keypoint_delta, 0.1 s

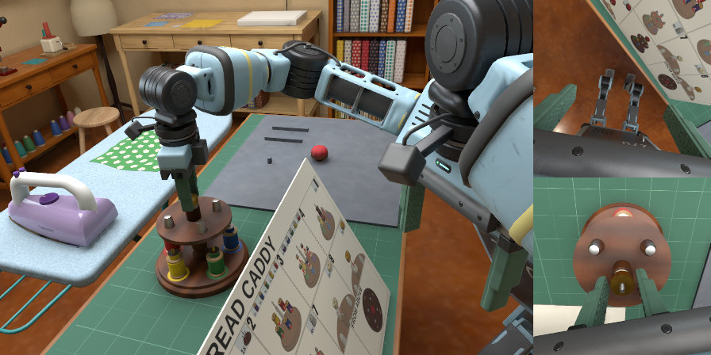R -173 427 653, 0 100 0, 7 0 100, 35. L 159 292 319, 0 100 0, -33 0 94, 110. Base. Camera 592, -4 52 86, 100 7 0

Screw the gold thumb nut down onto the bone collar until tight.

R500500500501499500498499500 L500500500 B500500500
